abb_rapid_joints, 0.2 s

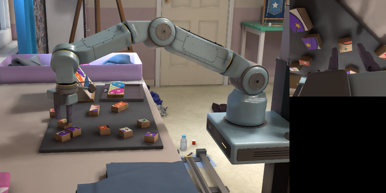R joints -8 59 16 51 -39 85 -50, 725 164 47, 0 0 -100, 72 -69 0, 44. Torso joints 375. Camera 625 1346 482, -12 -95 -30, -99 12 1
MoveAbsJ [-7.9,58.9,15.6,50.6,-38.8,85.2,-50.3], vmax, fine, tool0;
g_MoveTo 44.1;
Set_torso [374.6];

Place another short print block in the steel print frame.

MoveAbsJ [-7.8,59.2,15.7,50.7,-38.8,84.8,-50.7], vmax, fine, tool0;
g_MoveTo 29.1;
